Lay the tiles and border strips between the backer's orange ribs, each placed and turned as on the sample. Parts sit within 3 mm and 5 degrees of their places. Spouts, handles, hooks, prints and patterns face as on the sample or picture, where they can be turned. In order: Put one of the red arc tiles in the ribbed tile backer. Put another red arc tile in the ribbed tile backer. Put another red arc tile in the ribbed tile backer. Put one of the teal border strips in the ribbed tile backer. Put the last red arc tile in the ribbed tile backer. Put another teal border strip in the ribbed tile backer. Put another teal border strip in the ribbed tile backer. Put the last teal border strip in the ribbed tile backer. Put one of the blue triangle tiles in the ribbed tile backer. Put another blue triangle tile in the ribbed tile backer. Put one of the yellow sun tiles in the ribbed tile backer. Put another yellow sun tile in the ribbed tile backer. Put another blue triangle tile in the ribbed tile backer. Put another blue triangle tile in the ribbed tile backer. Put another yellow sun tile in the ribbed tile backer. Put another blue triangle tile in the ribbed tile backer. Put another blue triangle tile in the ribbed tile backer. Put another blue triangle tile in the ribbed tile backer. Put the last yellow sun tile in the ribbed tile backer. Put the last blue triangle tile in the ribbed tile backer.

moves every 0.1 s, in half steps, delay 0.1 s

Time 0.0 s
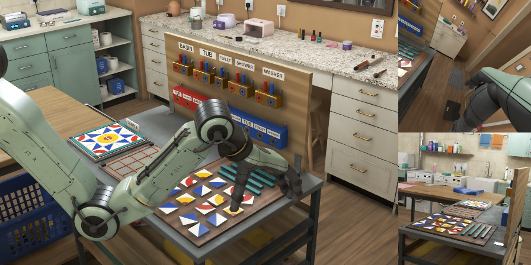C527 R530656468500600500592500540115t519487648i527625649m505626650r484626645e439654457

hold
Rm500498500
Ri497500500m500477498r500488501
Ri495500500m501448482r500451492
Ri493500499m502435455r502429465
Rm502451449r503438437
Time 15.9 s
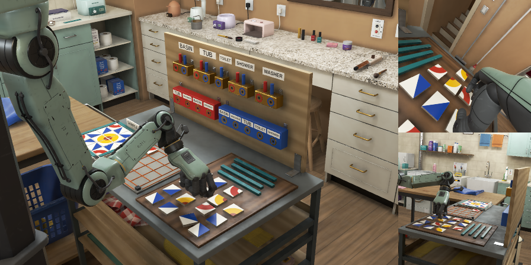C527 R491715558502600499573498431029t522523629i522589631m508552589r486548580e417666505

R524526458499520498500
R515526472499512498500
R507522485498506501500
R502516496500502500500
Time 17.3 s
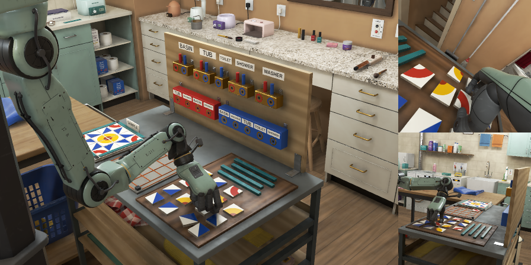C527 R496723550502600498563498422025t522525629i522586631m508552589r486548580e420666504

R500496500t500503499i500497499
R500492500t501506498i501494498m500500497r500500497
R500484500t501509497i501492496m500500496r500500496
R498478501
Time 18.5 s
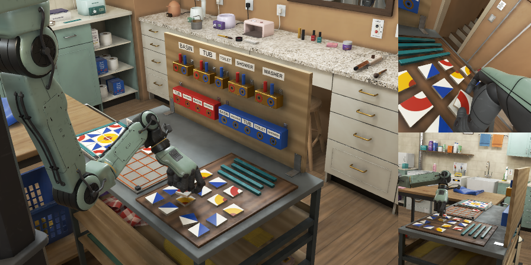C527 R479714565502600499585498448025t522525630i522586631m508552579r486549570e413668502

R432500560501462502500
R432500560503462500500
R433502557504462502500m500501499r500502499
R434502559502462503500
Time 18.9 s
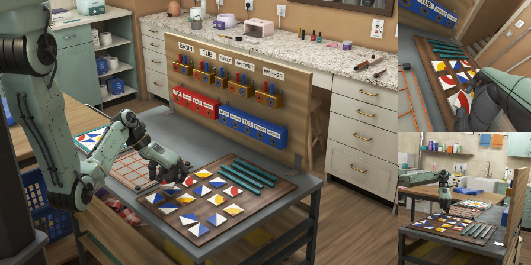C527 R464714579502600500597498474025t522525630i522586631m508553576r486550568e409668500

R434500559501462502500
R432500560501462502500
R432502560504462502500
R434500559504462502500
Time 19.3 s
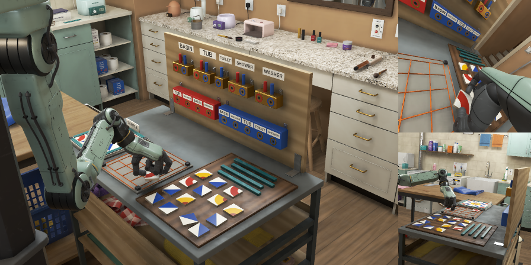C527 R449715592501600501600499503026t522525630i522586631m508554576r486552567e407668501

R434500559501462502500
R434500559501462502500
R434500559504462502500
R434500559504462502500
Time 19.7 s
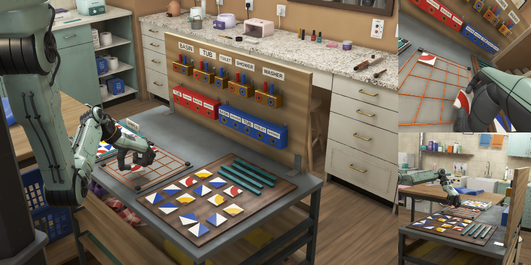C527 R434715605501600502595499532026t522525630i522586631m508554576r486552567e405668504

R434500559503462500500
R435500558503462500500
R442504553503466500500
R451510545501472502500
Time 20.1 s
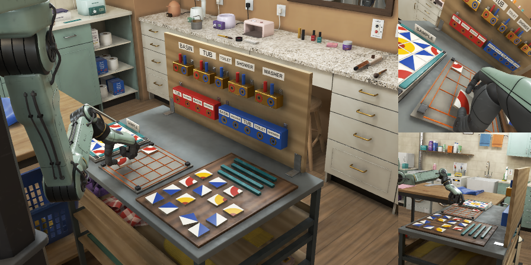C527 R420715617500600503582498557026t522525630i522586631m508554576r486552567e403667508

R464516533501480502500
R478518521501486502500
R490514510
R500508503
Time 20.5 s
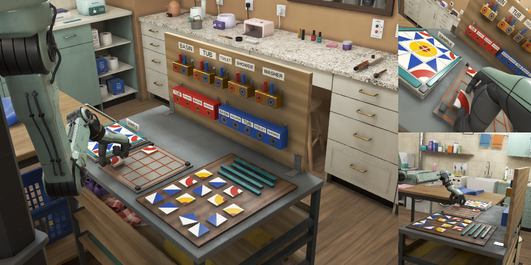C527 R413718624500600503573498568026t522525630i522586631m508554576r486552567e402666512

R503504500503500500500
R500502500
R500500500
R500500500
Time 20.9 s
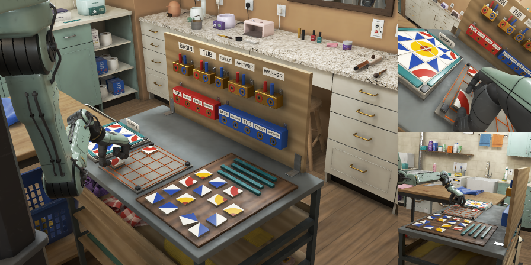C527 R413719624499600504573498568026t522525630i522586631m508554576r486552567e402666512

hold
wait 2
R501508502498500501500
R501516502497500502500
R501514502
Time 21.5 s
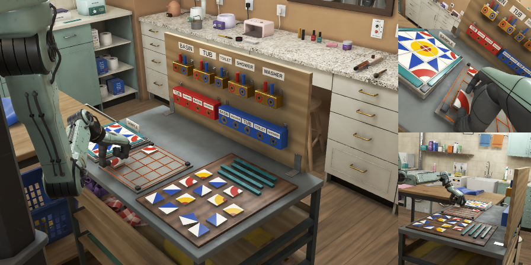C527 R413720624499600504573498568026t522525630i522586631m508554576r486552567e402666512

R500508500
hold
hold
hold
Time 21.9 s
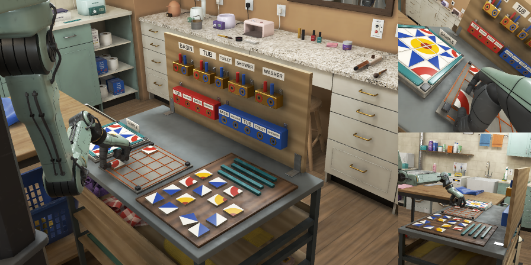C527 R413722624498600503573499568026t522525630i522586631m508554576r486552567e402665513

R500500500t500507498i501493498
R500498500t500503499i500497499
Rt500499500i500501500
R500498500
R500492500t500498500i500501500
R502486499t500497500i500503500m500499503r500499503
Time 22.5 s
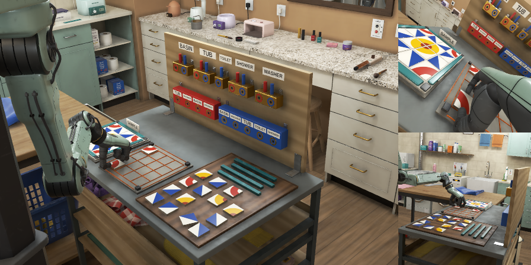C527 R413722624498600503573499568026t522525629i522586631m508554576r486552567e402665513

R516482491t500499500m500499507r500499506
R536480482t500500499r500499506
R562476471500502500500m500500507r500499506
R582476460499502498500m500500507r500499505
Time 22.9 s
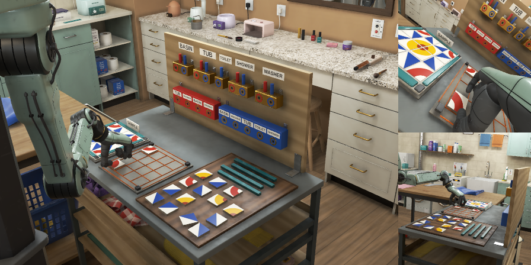C527 R416718622498600503573499568029t522523629i522589631m508553582r486551572e403666511

R591486453499502498500m500499506r500498505
R597496451499502498500r500498504
R599500452499502498500m500500502
R599500452500502497500
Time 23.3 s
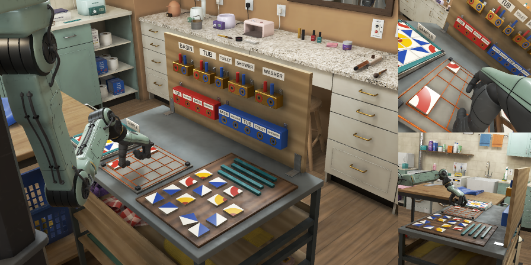C527 R436715612499600502574499567028t522523629i522589631m508552589r486549578e407668503

R597500451499504496500
R597500451
R597500451
R596502452499502498500
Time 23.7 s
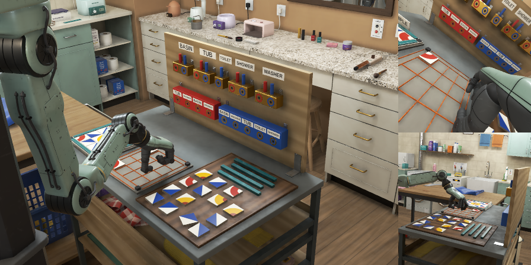C527 R458715602500600502575499566029t522523629i522589631m508553590r486548579e409669497

R585512457498504497500
R571522465
R550528474
R533526484
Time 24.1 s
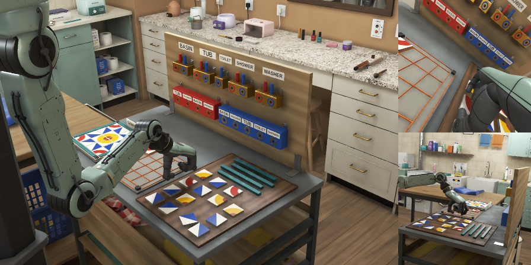C527 R477717592501600501576499565029t522523629i522589631m508553590r486548579e411669495

R517522493
R504516499
R500508500
R497504500
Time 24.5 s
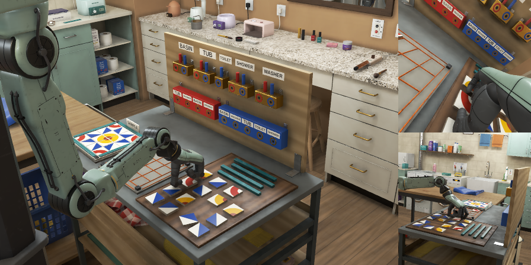C527 R481722590501600501576498564029t522523629i522589631m508553590r486548579e412669495

hold
hold
hold
Rt500503500i500496500
R500500503t500504500i500495500
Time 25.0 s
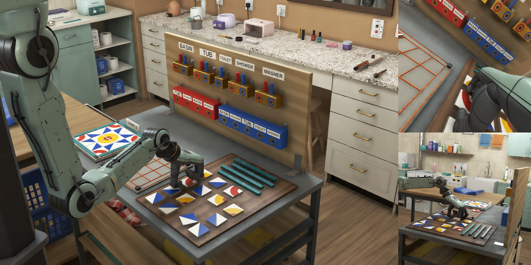C527 R481723590501600501576498564029t522523629i522589631m508553590r486548579e412669495

Rt500504500i500495500
Rt500501500i500499499
R500496500t500503499i501496498m500500499r500500499
R500492500t500506498i501493497m500500496r500500497
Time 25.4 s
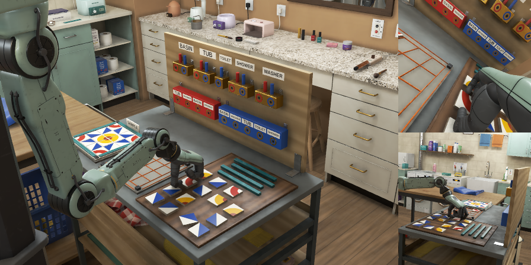C527 R481723590501600501577498564025t522525629i522586631m508553590r486548579e412669495

R500484500t500508498i501491497r500500496
R498478501m500500496
R493472515t500509497m500500496r500500497
R487472531m500500496r500500497
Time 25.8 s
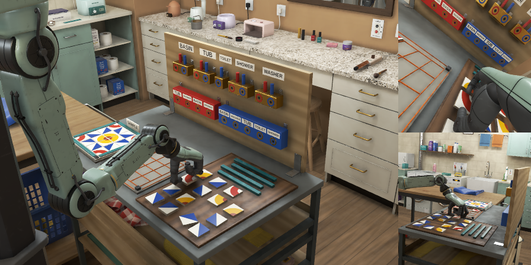C527 R481719591502600501577498564025t522525629i522586631m508553585r486548576e412669495

R478478552501498502500m500500496r500500497
R471486570501496502500m500500496r500501497
R466492580501496502500r500501497
R466498583m500500497r500501497
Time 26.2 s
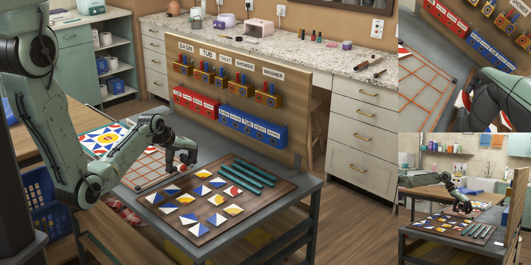C527 R475715603501600502575498566025t522525629i522586631m508553580r486549572e414667502

R467504575503498500500m500500497r500501497
R471510562504496502500
R481516543m500501498r500501498
R488518528
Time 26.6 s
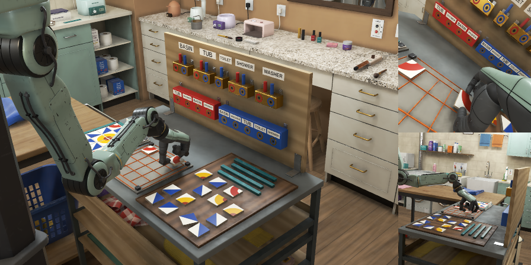C527 R469716619500600503574498567025t522525629i522586631m508553577r486550569e416665513

R495514513r500502499
R498508504
hold
R499502498
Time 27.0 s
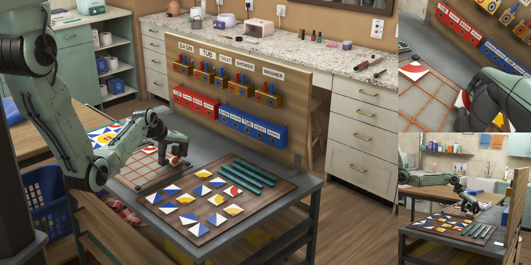C527 R468719621500600503574498567025t522525629i522586631m508554576r486552567e417664516

hold
hold
hold
R500508500500500503500
R501516502501502504500
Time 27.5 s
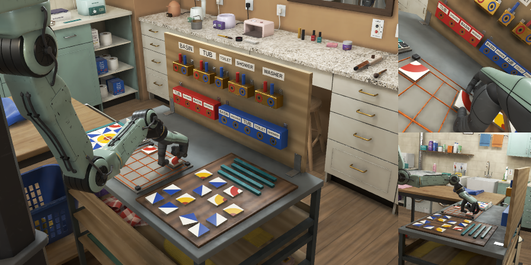C527 R467719621500600503574498567025t522525629i522586631m508554576r486552567e417664515

R503514500502502503500
R502508499501500502500
hold
R500500500
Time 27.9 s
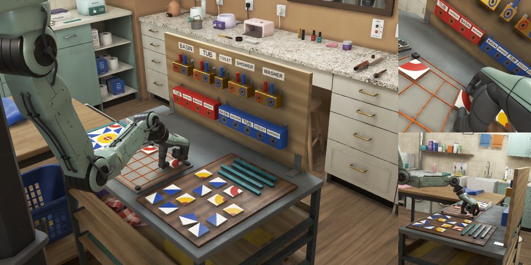C527 R468722621497600504574499567025t522525629i522586631m508554576r486552567e417664516

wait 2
Rt500504499i501495499
R500498500t500501500i500499500
Rt500499500i500501500
R500496500
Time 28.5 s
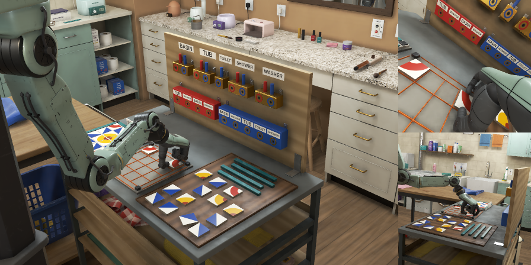C527 R468722621497600504574500567025t522525629i522586631m508554576r486552567e417664516

R500488500t500498500i500502500
R500482500t500498500i500503500m500499505r500498504
R500486500m500500507r500497507
Rm500500507r500497508
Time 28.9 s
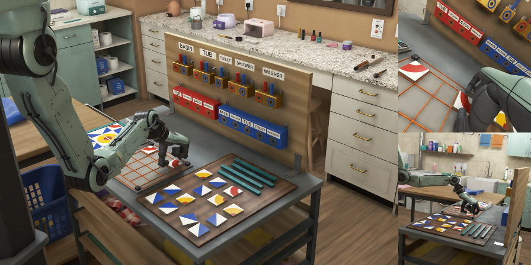C527 R468720621497600504574499567028t522524629i522588631m508554577r486552568e417664516

Rm500500507r500498508
Rm500499506
R502498499t500501500i500499500m500499506r500500504
R513484491502502499500t500504500i500495500
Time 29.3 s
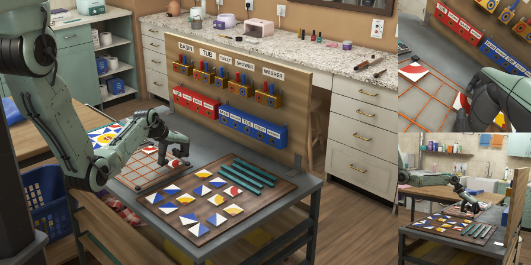C527 R468719621497600504574500567029t522523629i522590631m508553586r486548578e417664516

R529470482500502497500t500508500i501492500
R550476470502504496500t500510500i501490500
R566492458503504493500i500499500
R577502453504504492500t500500499i500498499m500500499r500500499
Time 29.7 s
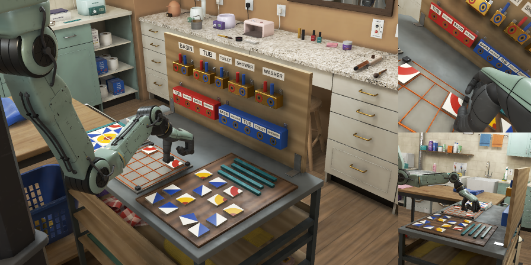C527 R474715618499600505575497566018t522530629i523582631m508552590r486548580e418664514

R580500451504506492500t500495500i500498500m500501500r501500500
R582500450504506492500t500498500i501495500m500501500r500500501
R580500451504506492500t500503500i501495500m500500501r500500501
R580502451505506489500
